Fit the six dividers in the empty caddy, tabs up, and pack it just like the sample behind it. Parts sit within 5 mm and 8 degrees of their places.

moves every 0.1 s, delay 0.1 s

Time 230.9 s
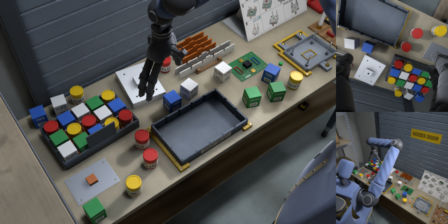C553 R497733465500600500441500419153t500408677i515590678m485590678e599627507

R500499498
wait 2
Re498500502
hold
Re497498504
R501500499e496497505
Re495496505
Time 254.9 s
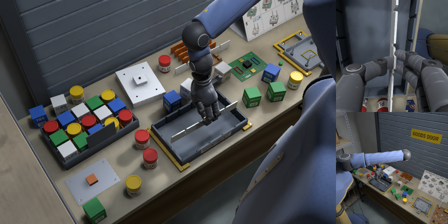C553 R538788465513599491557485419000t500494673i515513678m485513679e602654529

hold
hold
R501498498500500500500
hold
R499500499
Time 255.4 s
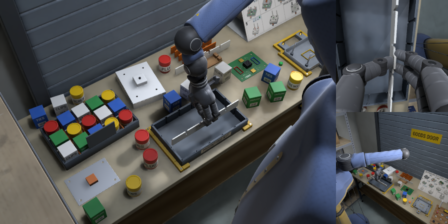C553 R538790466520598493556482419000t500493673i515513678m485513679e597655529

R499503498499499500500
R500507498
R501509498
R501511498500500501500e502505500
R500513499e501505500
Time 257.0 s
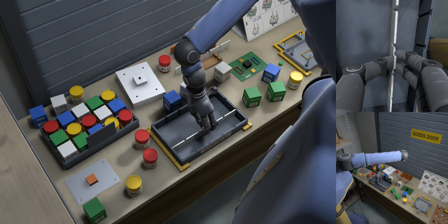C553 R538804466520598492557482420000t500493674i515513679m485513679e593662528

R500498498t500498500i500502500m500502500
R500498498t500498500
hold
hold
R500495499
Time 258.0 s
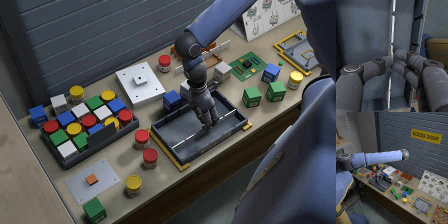C553 R538795467519598492557482420003t500490674i515515679m485515679e596658529

R502471524501500502500t500496502i500499499
R502478533501500502500t500496502
R503486543501500503500t500497502
R503493550501500503500t500498501
R503497553502500503500e533496498
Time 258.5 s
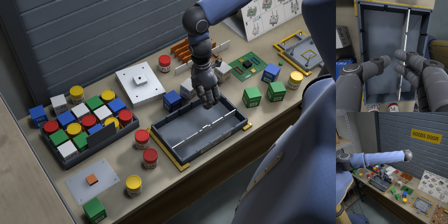C553 R539784485514599493557486419007t500485676i515514678m485515678e613651529

R503498554502500503500t500499500e528496496
R503498554502500503500
R503498553502500503500
R504499553503500502500
R504499554503500503500
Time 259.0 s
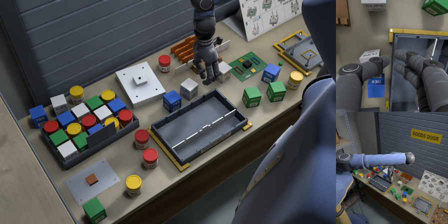C553 R541784515509599495558490419008t500484676i515514678m485515678e628649527

R504498554502500503500e512498498
R504498554502500503500
R502499554503499503500
R503502552503500503500
R503505549502500503500
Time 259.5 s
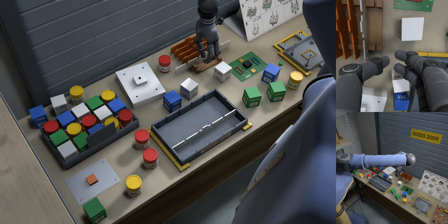C553 R543784545505600497559495419008t500484676i515514678m485515678e633649526

R503508543502500503500e494501501
R503509534
R501508525502500502500
R500507514
R501504506502500501500
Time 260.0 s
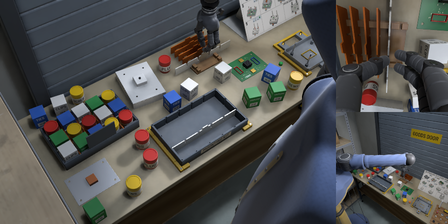C553 R544790565501600499559499419008t500484676i515514678m485515678e631650526

R500501501
hold
hold
R500505498
R500512498
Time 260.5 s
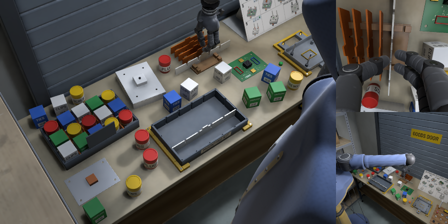C553 R544791567500600500559500419008t500484676i515514678m485515678e631651526

R500518498
R500519499
R501515499
R500509498
R500503498
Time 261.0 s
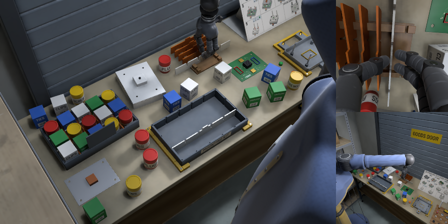C553 R544801566500600500559500419008t500484676i515514678m485515678e627654527

hold
hold
Rt500504500i500496500m500496500
Rt500505500i500495500m500495500
Rt500505500m500495500
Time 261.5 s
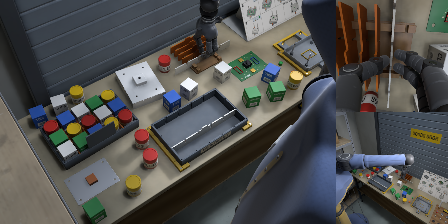C553 R544801566500600500559500419005t500486677i515513678m485513678e627654527

Rt500501500i500499500m500495500
Rt500505497i500496498m500496498
Rt500517492i500487494m500488494
Rt500527485i500479490m500481490
Rt500528484i500478489m500479489
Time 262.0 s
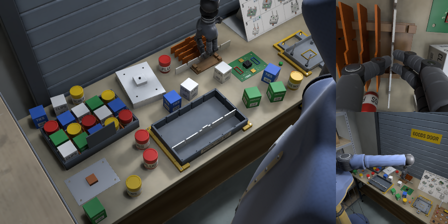C553 R544801566500600500559500419000t500489676i515510678m485510678e627654527

Ri500477489m500478489
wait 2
R500494499
R500490499
R501482498
R501474498
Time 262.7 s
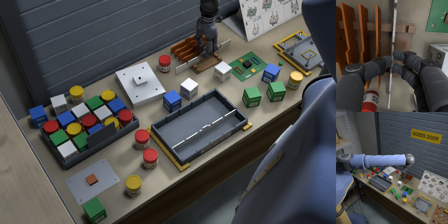C553 R544800566500600500559500419000t500490676i515510677m485510677e628654527

R500466495
R500462491
R497464483499500499500e506489499
R496471474e503491499
R494479464499500499500e502496498
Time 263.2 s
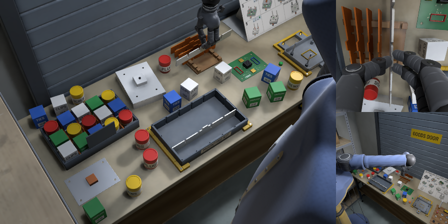C553 R543783563500600500559500419000t500490675i515509677m485510678e635649525

R494488456498500498500e499498500
R493494450e495499500
R491497446498500499500
R491499445498500499500t500525486i500480490m500480490
R492499444497500498500i500479490m500479490
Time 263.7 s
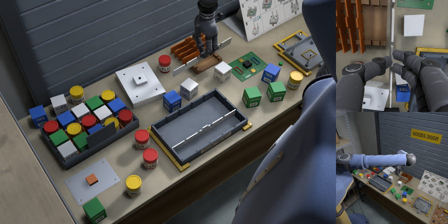C553 R539777540502600499559498419000t500490675i515509677m485510678e636647525

R492499445t500527485i500478489m500478489
R492499445498500499500
R492499445498500499500
R492499445497500498500e479498504
R492502446e475498504
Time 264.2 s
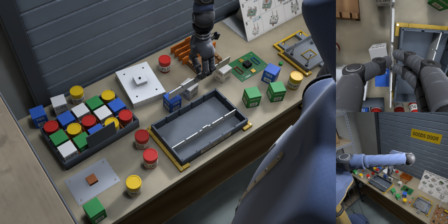C553 R535778510504600496558494419000t500490676i515509677m485510678e630649527

R491505448498500499500e473501503
R493510452498500499500e474505503
R494513459498500499500e475507503
R496514469
R497512477
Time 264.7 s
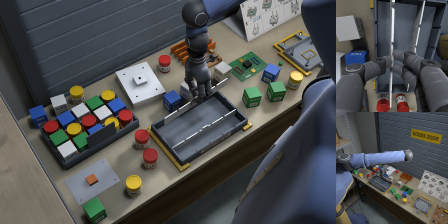C553 R530782484506600493558491419000t500490676i515509677m485510678e614649529

R499509486499500500500
R500506493t500522488i500482491m500481491
Rt500518491i500485493m500484493
R500500498
hold
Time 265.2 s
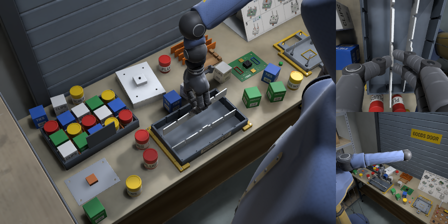C553 R530787478507599492558490419000t500490676i515509677m485510678e609652529

hold
R500501499499502501500
R500503500499503501500
R500505500499503501500
R499506499499502501500
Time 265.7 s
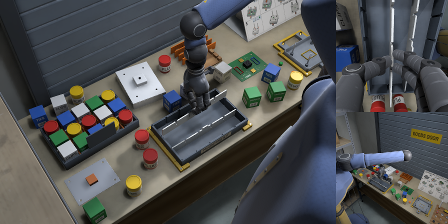C553 R529789478506599491556489418000t500490676i515509677m485510678e610653529

R500507499500501501500
R500508498
R500512498
R500515499
R500517499e495505500
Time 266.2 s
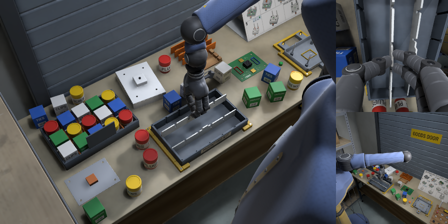C553 R529795478505599490555489417000t500490676i515510677m485510678e609656529

R501517499
R501513499t500520490i500484493m500482492
R501508498t500519490m500483492
Rt500519491i500485493
hold
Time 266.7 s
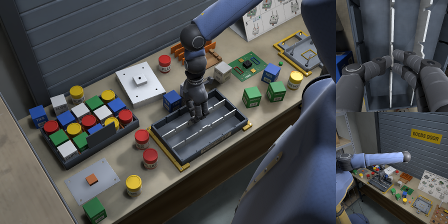C553 R529803478505599490555489417000t500490676i515510677m485510678e606659529

R500499499
hold
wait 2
Rt500510496i500492497m500491496
R500498498t500499500i500499500m500499500
Rt500499500i500501500m500501500
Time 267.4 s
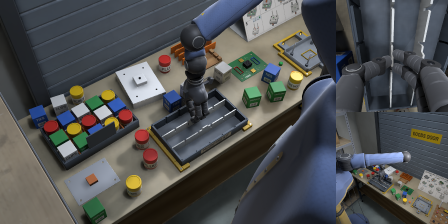C553 R529802478505599490555489417000t500489676i515510678m485510678e606659529

Rt500498500i500503500m500503500
Rt500498499
hold
R501498499m500501500
R501495499t500499501i500501500m500501500
R500491499t500499501
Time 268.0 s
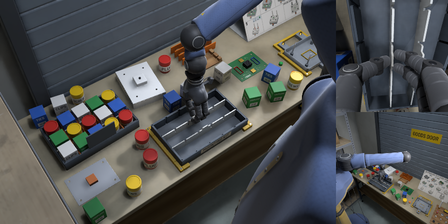C553 R529802478505599490555489417005t500486676i515513678m485513678e607659529

R500484499t500499501i500501500
R501477501i500501500
R502472506501500500500
R502471513
R502474523501500500500
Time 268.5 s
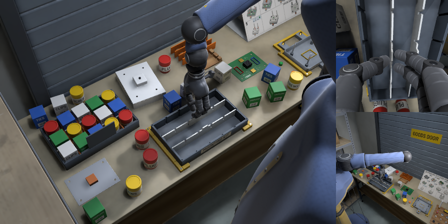C553 R530793480504599491555490417007t500485677i515514678m485514678e611655529

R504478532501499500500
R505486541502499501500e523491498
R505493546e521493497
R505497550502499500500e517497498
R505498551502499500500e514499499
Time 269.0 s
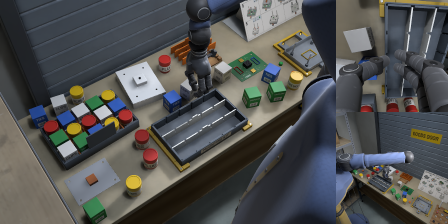C553 R531784499503600493556492417007t500484677i515514678m485514678e623650528

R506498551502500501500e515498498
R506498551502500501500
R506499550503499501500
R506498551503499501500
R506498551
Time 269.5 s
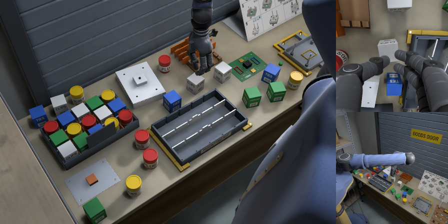C553 R534784528502600495557494418007t500484677i515514678m485514678e630649527

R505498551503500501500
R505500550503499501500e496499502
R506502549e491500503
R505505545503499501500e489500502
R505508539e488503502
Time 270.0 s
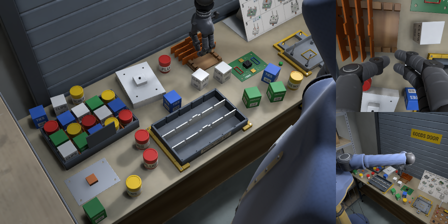C553 R537785556501600497558497419007t500484677i515514678m485514678e629649527

R504508530
R503508521502500500500
R502506513
R501504505
R500500501
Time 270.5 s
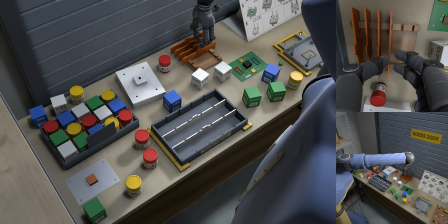C553 R539790572500600499559499419007t500484677i515514678m485514678e624650527

hold
hold
hold
R501505498
R500513498
R500518499
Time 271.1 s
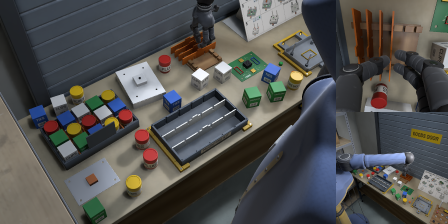C553 R539792572500600500559500419007t500484677i515514678m485514678e624651528

R500518499
R501515498
R500509498
R500503498
hold
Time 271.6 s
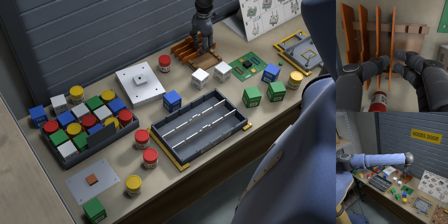C553 R539801572500600500559499419007t500484677i515514678m485514678e620655528

hold
R501498499t500504500i500496500m500496500
Rt500505500i500495500m500495500
Rt500505500m500495500
Rt500501500i500498500m500499500
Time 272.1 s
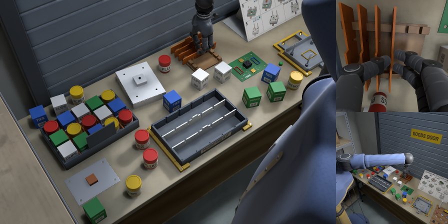C553 R539801572500600500559500419002t500487677i515512678m485512678e620655528

Rt500511495i500492496m500492496
Rt500522488i500484492m500483492
Rt500529482i500477488m500477488
Rt500528483i500478489
Rt500527484
